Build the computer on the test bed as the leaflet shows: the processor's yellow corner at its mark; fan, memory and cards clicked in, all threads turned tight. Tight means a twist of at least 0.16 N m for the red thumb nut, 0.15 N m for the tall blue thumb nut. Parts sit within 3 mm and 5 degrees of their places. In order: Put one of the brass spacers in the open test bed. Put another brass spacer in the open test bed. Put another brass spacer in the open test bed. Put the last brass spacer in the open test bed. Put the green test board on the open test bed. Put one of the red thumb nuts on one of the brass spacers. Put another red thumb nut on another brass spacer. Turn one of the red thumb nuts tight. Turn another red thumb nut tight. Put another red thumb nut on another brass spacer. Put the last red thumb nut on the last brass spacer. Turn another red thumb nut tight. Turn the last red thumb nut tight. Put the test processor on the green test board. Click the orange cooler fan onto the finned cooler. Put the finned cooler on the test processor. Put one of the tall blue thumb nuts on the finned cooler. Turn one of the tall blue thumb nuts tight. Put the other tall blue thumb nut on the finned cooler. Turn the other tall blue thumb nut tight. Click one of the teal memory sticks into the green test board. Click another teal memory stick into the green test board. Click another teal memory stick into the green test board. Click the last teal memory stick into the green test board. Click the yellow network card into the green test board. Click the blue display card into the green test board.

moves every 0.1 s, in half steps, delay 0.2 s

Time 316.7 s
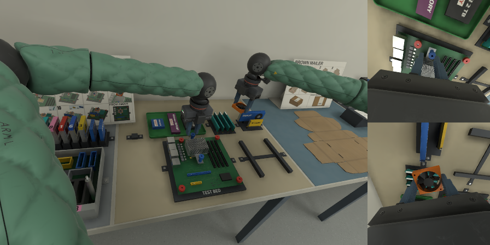C539 R584614424500600500555500417059e694559362 L523623382499600500594501534026e420540318

R413502413500514500500 L390462444501500498534e423492411
R414504411500516500500 L393466445500500500500e429502412
R414502414500516500500 L393464445e432502407
R413502413500516500500 L394464444e434504402
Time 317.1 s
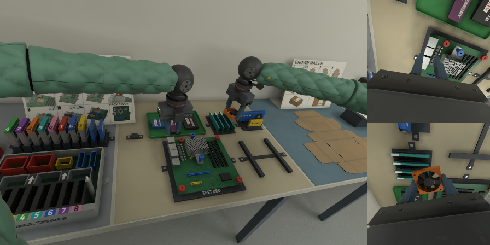C539 R569615409500600500548500412059e689560365 L502615371500600501594500534037e403536300

R414502411500514500500 L394464444e440508400
R412502410500514500500 L392462443e443508395
R414502414499516502500 L401468447e453512405
R414504411499516502500 L412470453e462514414
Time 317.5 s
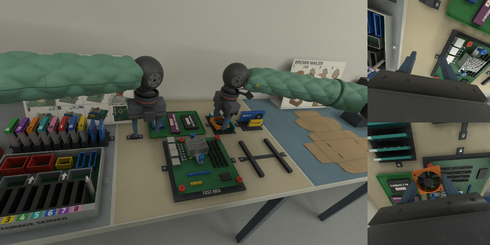C539 R551616391501600501537500407059e677560370 L480608359500600501594500534060e389536277

R426508422500514500500 L436478463e476512439
R438512433500512500500 L456482477e485506460
R460514456 L475488487
R483516477499504502500 L492492494
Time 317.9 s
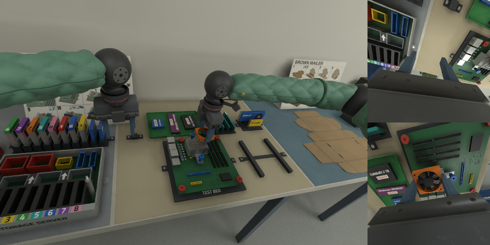C539 R534618374501600501527500404059e662561375 L462603350500600500594500533060e380538257

R496514491
L505496498500500500500
hold
L501498498
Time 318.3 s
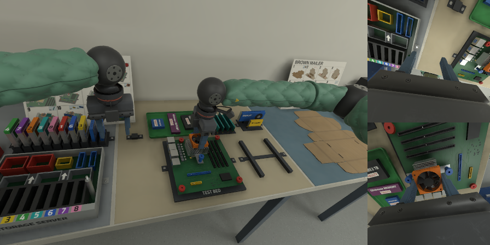C539 R530621370500600500524500403059e656563377 L460602349500600500594500534060e379539253

hold
hold
hold
R505498498 L504496500
R507498499 L506494501
